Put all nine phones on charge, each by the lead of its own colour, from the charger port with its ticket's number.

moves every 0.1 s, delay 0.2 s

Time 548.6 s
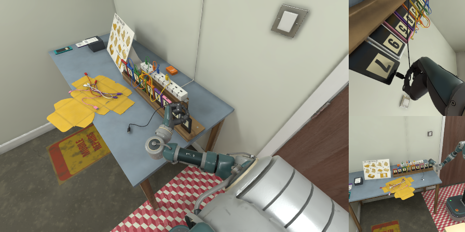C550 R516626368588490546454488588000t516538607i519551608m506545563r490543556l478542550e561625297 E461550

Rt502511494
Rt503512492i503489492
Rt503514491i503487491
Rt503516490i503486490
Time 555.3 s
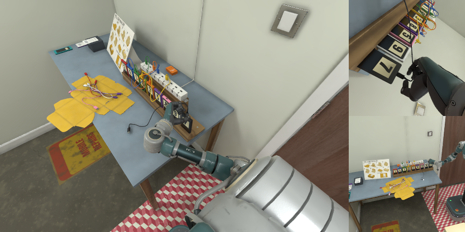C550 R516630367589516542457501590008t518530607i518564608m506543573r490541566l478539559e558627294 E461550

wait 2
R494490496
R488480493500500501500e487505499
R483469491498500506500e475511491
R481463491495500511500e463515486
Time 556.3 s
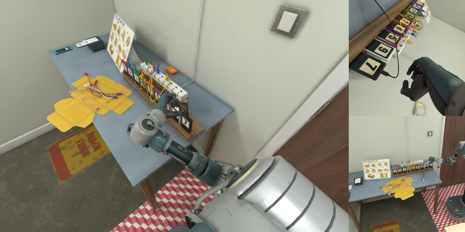C550 R507614363584537540457501590007t518531607i518564608m506543574r490540566l478539559e538633289 E461550

R495481496493500517500
R496485496495500513500e484494513
R497491497497500507500e495495512
hold
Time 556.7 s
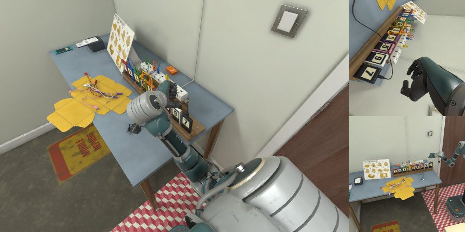C550 R505607362572561534457500590007t518531607i518564608m506543574r490540566l478539559e529633291 E461550

hold
hold
B501500501
B507503508
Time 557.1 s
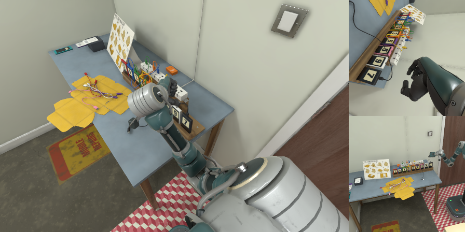C550 R504605361568566532457500590007t518531607i518564608m506543574r490540566l478539559e527631294 E461550

B518508521
B530515536
B540520547
R495500501 B546524554
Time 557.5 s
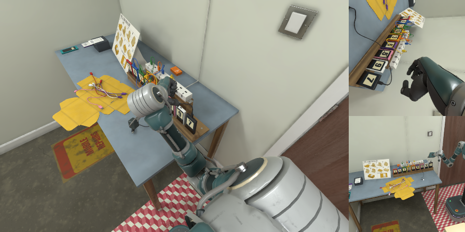C550 R503605361567566533457500590007t518531607i518564608m506543574r490540566l478539559e525631295 E461550

B548524555
B544522551
B536518543
B524513530
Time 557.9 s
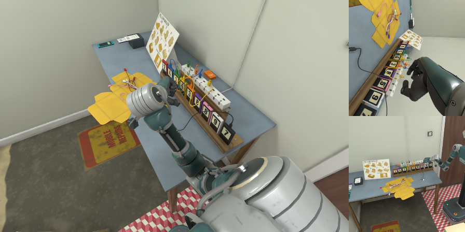C550 R504605361568566532457500590007t518531607i518564608m506543574r490540566l478539559e528631293 E461550

B512506515
hold
hold
hold
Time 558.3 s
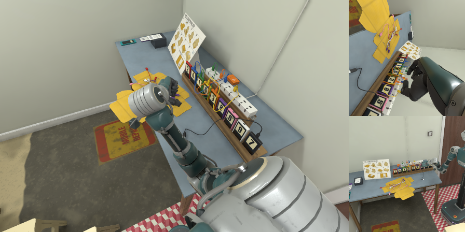C550 R505605361568566532457500590007t518531607i518564608m506543574r490540566l478539559e529631294 E461550

hold
R496500499500500500500
hold
hold
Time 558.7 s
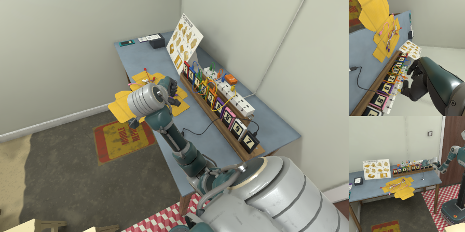C550 R504605361568566532457500590007t518531607i518564608m506543574r490540566l478539559e527631294 E461550

hold
E496500
E477501
E451504
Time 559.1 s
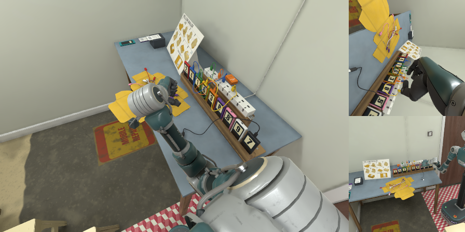C550 R503605361568566533457500590007t518531607i518564608m506543574r490540566l478539559e527631294 E460550

E430505
E430506
E450504
hold
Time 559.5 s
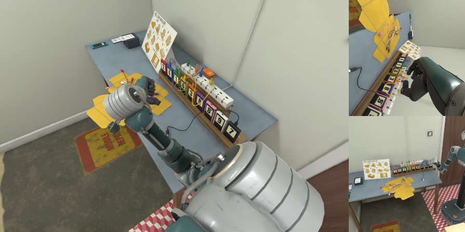C551 R474605358558566547437500578007t518531607i518564608m506543574r490540566l478539559e512631298 E447551

hold
hold
hold
hold
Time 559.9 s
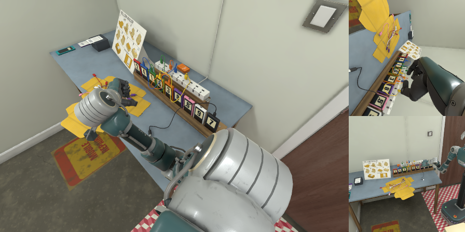C552 R463604355554566552430500572007t518531607i518564608m506543574r490540566l478539559e506631299 E442552

hold
R501503499496496504500
R503506501492491508500
R506511503488486511500
R508516505484483513500e524503500
R509524507480480514500e528503501
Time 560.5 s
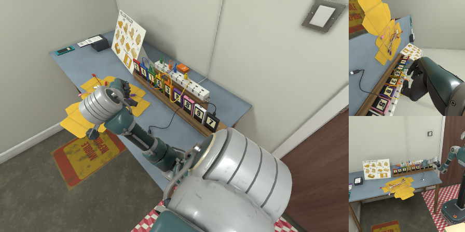C552 R463607356544574551424500566007t518531607i518564608m506543574r490540566l478539559e509632296 E442552

R510531510478479513500e523504496
R511539512478480512500e517504491
R510544513479481510500e514502496
R510547514479482508500e512499504
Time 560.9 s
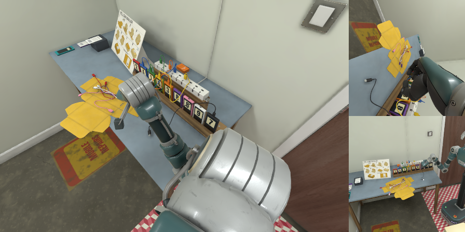C552 R465619359517592535409501542007t518531607i518564608m506543574r490540566l478539559e518634295 E442552

R510547515478481506500e509495513
R510545515477481505500e506491523
R508543514476481503500
R507540512477481502500e508482539
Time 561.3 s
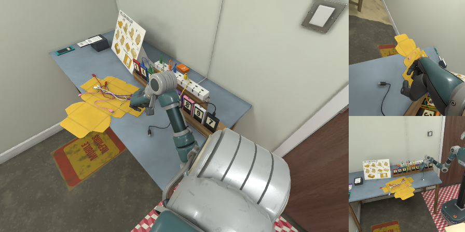C552 R469639365502600506401501515007t518531607i518564608m506543574r490540566l478539559e522632300 E442552

R506538510479482500500e513477543
R506535507482485499500e510476539
R504532505485489498500
R502529501491493499500
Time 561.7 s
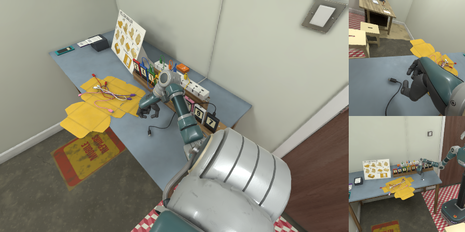C552 R471655369503597474401500488007t518531607i518564608m506543574r490540566l478539559e525623316 E442552

R501524498496496499500
R501514497
R501504498
hold
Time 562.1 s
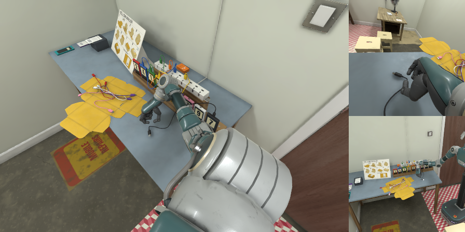C552 R472666369508593463402500479007t518531607i518564608m506543574r490540566l478539559e523620320 E442552

hold
R495505495
R490511492
R489515491500501500500
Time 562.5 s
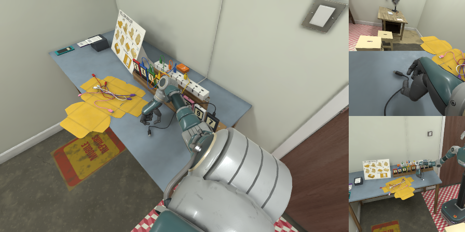C552 R472667369508593464402500479007t518531607i518564608m506543574r490540566l478539559e523620320 E442552

R491515493
R495514495
R498511497
R500506499
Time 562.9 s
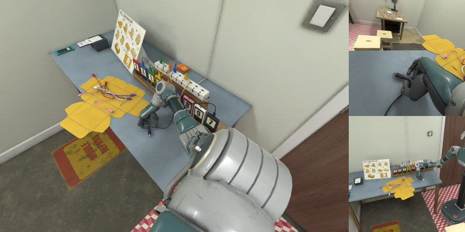C552 R468673366508593463402500480007t518531607i518564608m506543574r490540566l478539559e520622318 E442552

hold
hold
Rt500502500i501497500
Rt500504500i501495500
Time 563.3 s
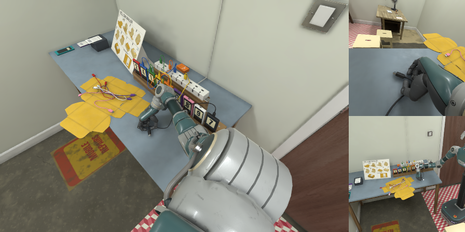C552 R468676366508593463402500480007t518531607i518564608m506543574r490540566l478539559e520622318 E442552

Ri501495500
Rt500503500i500495500
Ri500495500
Rt500502500i501495500
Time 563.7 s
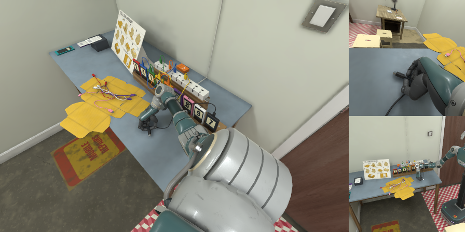C552 R468676366508593463402500480001t518535607i519558608m506543574r490540566l478539559e520622318 E442552

Rt500502499i501495499
Rt500503500i501495499
Rt500499499i500499499
Rt500503498i500495498m500500499r500500499l500500499
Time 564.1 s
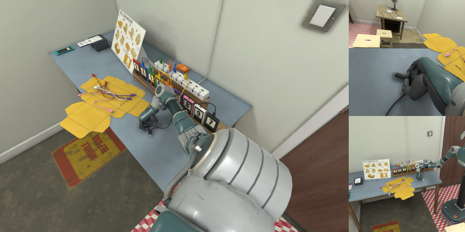C552 R468676366508593463402500480000t518536607i519553608m507543574r490540566l478539559e520622318 E442552

Rt501507496i501492495m500500497r500500497l501500497
Rt501510495i502491494
Ri502492495m500500497r500500497l501501497
Rt500507496i501493496m500500497r500500497l501501497
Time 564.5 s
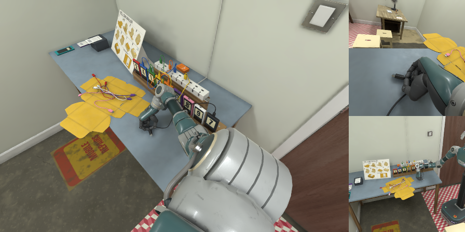C552 R468676366508593463402500480000t518537606i519551608m507543572r490540564l479539557e520622318 E442552

Rt500504498i501496498m500500497r500500497
Rm500500497r500500497l500500498
Rm500500497r500500497l500500498
R500497498t500505498i501495497m500500497r500501498l500501498
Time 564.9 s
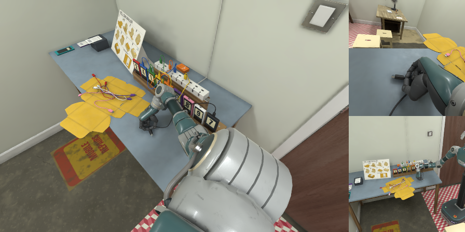C552 R468676366508593463402500480000t518537606i519552608m507543568r490540560l479540554e520622318 E442552

R501487499t500508497i501493496
R502475499t500508496m500501498r500501499l500501499
R503462501i502492495m500501498r499501498
R505452503502500501500l500501499
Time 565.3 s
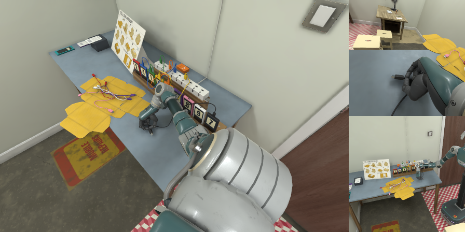C552 R468673366508593464402500480000t518537606i519552608m507543565r490541558l479541552e520622318 E442552

R510443507508501502500m500501499r500501499e526493508
R516440509514502503500t501510495i502491494r500502499e541489509
R523442513518502504500t501511494i502489493
R527447517521503505500t502513493i503488492
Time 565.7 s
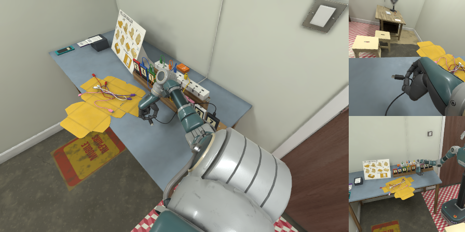C552 R471652369506596471402500481000t518537606i519551608m507545563r490542556l478542551e526621319 E442552

R531454522523503506500t502514492i503486491
R534460525524503506500t501516490i503485489
R537464526525504506500t501516490i503486490
R538467527526504506500
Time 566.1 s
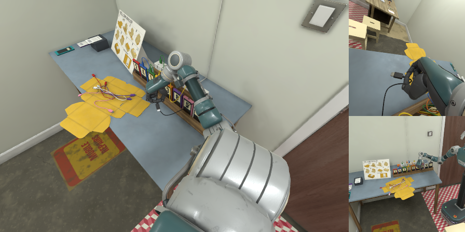C552 R484630381496600506401497485000t519540605i520549606m507545563r490543556l478542551e543617320 E442552

R538470527528504507500
R538473527528505507500e509508484
R539477528528506508500
R539479529528506508500
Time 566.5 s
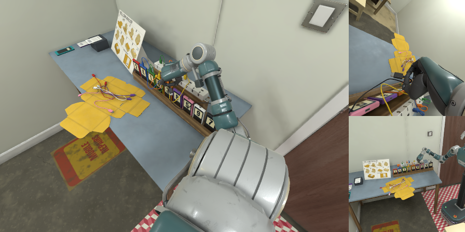C552 R499617394487589544401491489000t519540606i520549606m507545563r490543556l478542551e550618314 E442552

R538481528526506508500
R535481527523507507500
R531486525518507507500
R525491523513507507500
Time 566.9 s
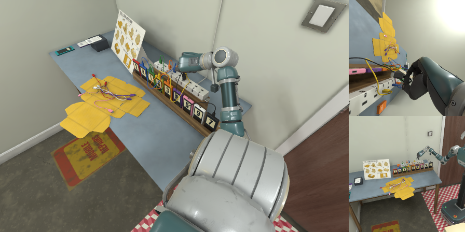C552 R514607408483565574402482493000t519540606i520549606m507545563r490543556l478542551e550622309 E442552

R516504517507506505500t501514491i503487491m500500499
R507513511t500510495i502491495r500500499l500500499
R501512505t500507496i501493496
hold
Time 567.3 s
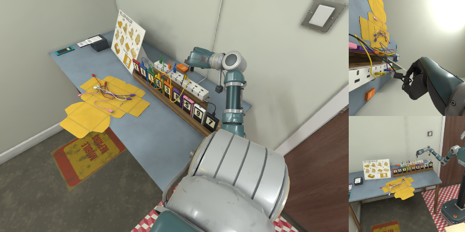C552 R521607416484555582403476497000t519540606i520549606m507545563r490543556l478542551e548623308 E442552

hold
Rl500500501
R500500498501502500500
R500502499502508500500e488508493
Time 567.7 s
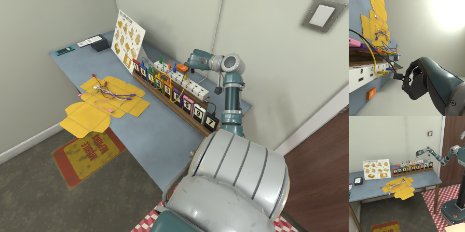C552 R521609417484555582403476498000t519539606i521549607m507545562r490543555l478542550e548623308 E442552

R500503499504516500500
R499505500506524500500
R499507500507529500500t500509495i501492495e457520476
R498508500508531501500e442518477
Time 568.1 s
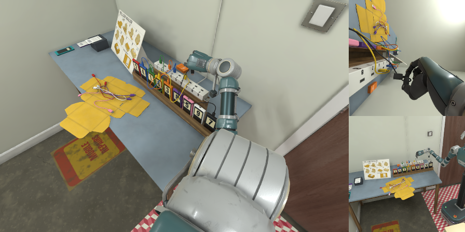C552 R522611417502550586405475517000t519539606i521549607m507545562r490543555l478542551e540629302 E442552

R498509500509531501500t500510494i501491494e432512480
R498514500507527500500t500512493i502489493
R499518499505521499500t501514492i503488492
R500520499503512499500t501515490i503487490
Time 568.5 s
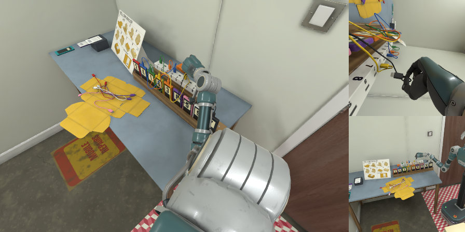C552 R523614418534542584417471548000t519539606i520549607m507545562r490543555l478542551e522634295 E442552

R500519498t501514491i503487491
R501512498t500510494i502491494
Rt500508496i501493496
hold
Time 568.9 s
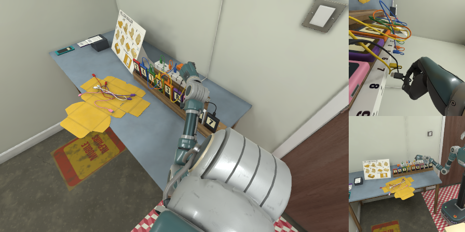C552 R524622418547539579425470559000t518540606i520549607m507545562r490543555l478542551e509634289 E442552

hold
hold
hold
R501499498504502500500
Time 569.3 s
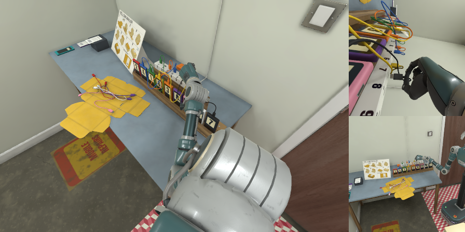C552 R524622418546539579425470559000t519540606i521549607m507545562r490543555l478542551e509634289 E442552

R500499498507504499500
R500500497508505499500
R500500497507504499500
hold
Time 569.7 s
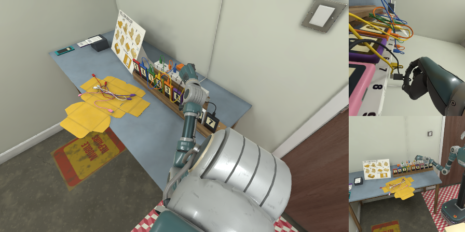C552 R524622417550533580427466560000t519540606i521549607m507545562r490543555l478542551e507635286 E442552

hold
hold
hold
R499500498501500499500
R499501498502501499500
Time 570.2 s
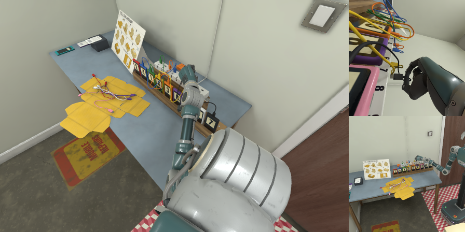C552 R524622417552530580428464560000t519540606i521549607m507545562r490543555l478542551e507635285 E442552

R500503499
R500503499
R500502499
R500502498
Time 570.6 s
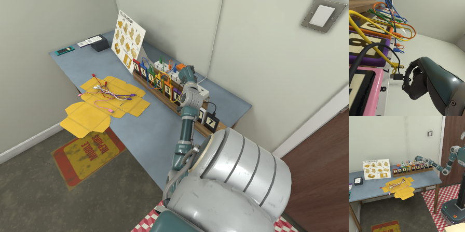C552 R524623417553528580428464560000t519540606i521549607m507545562r490543555l478542551e508635285 E442552

R500502498
R500502499
Rt500510494i500491494
Rt501511493i501490493
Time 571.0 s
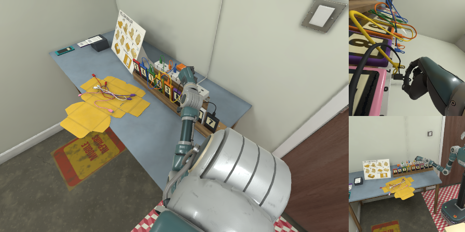C552 R524624417553528580429464560000t519540606i521549607m507545562r490543555l478542551e508635285 E442552

Rt501513492i502488491
Rt501515491i502487490
Rt502516490i503486490
Rt502517489i503485489
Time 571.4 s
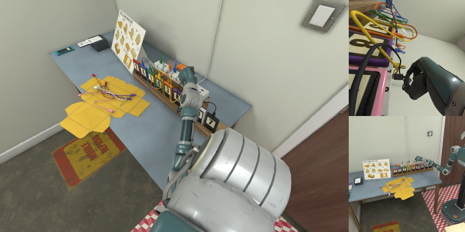C552 R524624418553528580429464560000t518540606i520549607m507545562r490543555l478542551e508635285 E442552

R500501499497500500500
R500501500494500500500
R499502500492500500500
R500503500492500500500e486495510
R500503500491500500500
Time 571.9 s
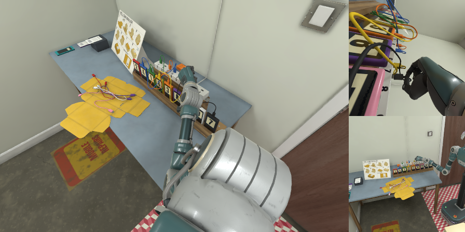C552 R523624418553533578428468562000t518540606i520549607m507545562r490543555l478542551e505634287 E442552

R499503500492499500500
R500503499495499500500
hold
hold
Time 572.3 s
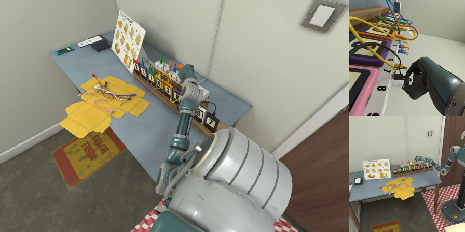C552 R523625418552540575428474564000t518540606i520549607m507545562r490543555l478542551e501633290 E442552

hold
R501504499498500498500
R501506499496500496500
R500507499495500495500
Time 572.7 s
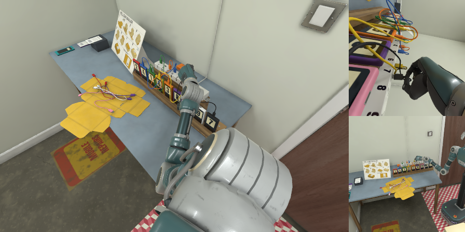C552 R523625418552541575428475564000t518540606i520549607m507545562r490543555l478542551e501632290 E442552

R500507499495500495500
R501508499495500495500
R501508498495500494500
R501509498495500494500
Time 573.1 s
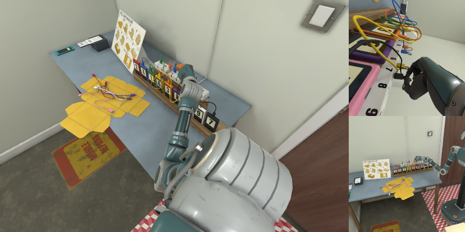C552 R524626418555542572427484566000t518540606i520549607m507545562r490543555l478542551e499632292 E442552

R500509499495500495500
R500509499
hold
hold
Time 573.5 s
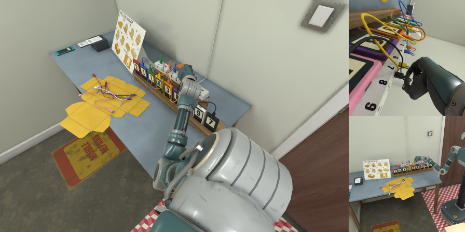C552 R524626419558542570426491567000t518540606i520549607m507545562r490543555l478542551e498631294 E442552

R500506499
R500503499t502516490r500500501
R500501499499500499500t501510493i502491493m500499503r500499502l501500501
R500499499t500499499i499504498m500498507r500499504l501499503e496498501
Rt500492501i498513501m500499507r500498508l501497506
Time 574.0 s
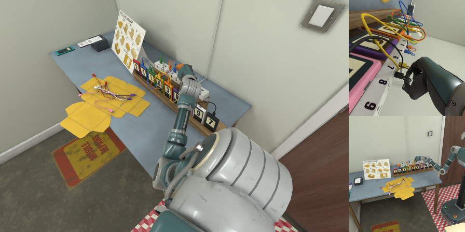C552 R524626418558542570426492567000t518540606i520549607m507545562r490543556l478542551e498631294 E442552

Rt500490503i498514502r500499505l501498506
Rt500491501i499512502m499500502
Rt500496500i499509501m499500502r500500502l500500502
Rt500500499i499507501m500500502l500500502
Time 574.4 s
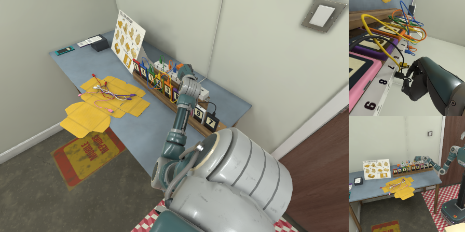C552 R524626418558542569426493567004t518532607i518560607m507544570r490541563l479539557e497630293 E442552

Ri499506501m500500502r500500502
R498497499m500500502r500500502
R495486495m500500502
R490473490499500501500m500500502r500499501
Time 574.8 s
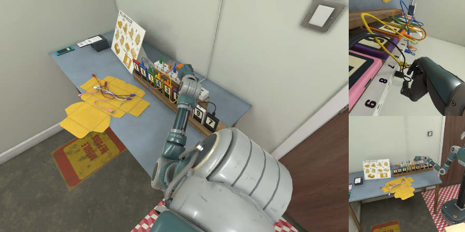C552 R524626418558542569426493567008t518531606i518564607m506543572r490541565l479539560e497630293 E442552

R486462486494500504500i499502501
R486459484487500509500i500497500e473479527
R490463486482499512500i501495500e474471539
R493471489479499514500
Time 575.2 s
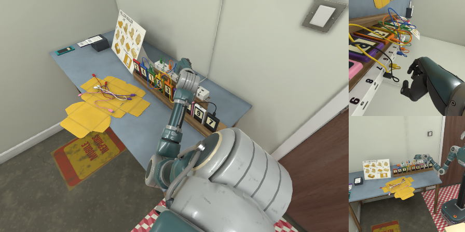C552 R519613413555551566426494567009t518531606i517567608m506543574r490540566l479539560e490626298 E442552

R496479492481500513500
R497485493485500511500
R498491495491500506500
hold
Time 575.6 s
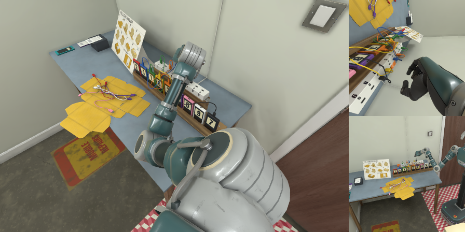C552 R516605408544575549426499567007t518531606i518563608m506543574r490540566l479539560e483614312 E442552

R500499498
hold
B500500501
B504500510
B512501527
